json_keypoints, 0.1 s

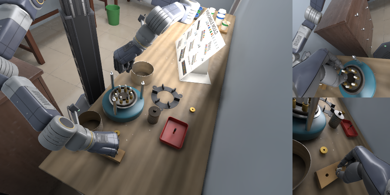R 606 -163 46, 0 0 -100, 30 95 0, 0, tips 15 36 124, 17 55 126, 6 44 69, -10 41 61, -21 40 56. L 399 17 202, 0 0 -100, 31 95 0, 7, tips 15 -31 125, 15 -63 126, 6 -44 74, -10 -40 66, -21 -39 59. Base. Camera 847 -221 649, -48 41 -77, 55 83 10
{"right": {"points": [605.4, -162.2, 166.4, 602.5, -172.1, 46.4, 608.6, -153.0, 46.3], "thumb": [14.9, 35.7, 124.2], "index": [16.5, 55.1, 126.0], "middle": [6.5, 44.0, 69.4], "ring": [-9.6, 41.2, 61.3], "little": [-20.9, 40.1, 55.9]}, "left": {"points": [398.9, 16.7, 322.0, 402.9, 30.1, 202.0, 394.6, 4.2, 201.9], "thumb": [14.8, -31.3, 124.6], "index": [15.1, -63.2, 125.9], "middle": [6.4, -44.0, 74.3], "ring": [-9.7, -39.9, 65.8], "little": [-21.0, -39.1, 59.4]}, "base": [0.0, 0.0, 0.000]}

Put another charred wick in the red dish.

{"right": {"points": [605.4, -162.3, 165.8, 602.4, -172.2, 45.9, 608.4, -153.1, 45.8], "thumb": [14.9, 39.8, 123.2], "index": [17.1, 51.2, 124.9], "middle": [6.5, 44.0, 69.3], "ring": [-9.6, 41.2, 61.0], "little": [-20.6, 40.2, 56.0]}, "left": {"points": [400.1, -18.4, 301.4, 405.9, -6.2, 181.4, 394.9, -31.2, 181.5], "thumb": [14.9, -31.6, 124.6], "index": [14.8, -62.4, 125.9], "middle": [6.3, -44.0, 73.9], "ring": [-9.8, -39.9, 65.8], "little": [-21.5, -39.1, 58.9]}, "base": [-0.2, 0.0, 0.000]}
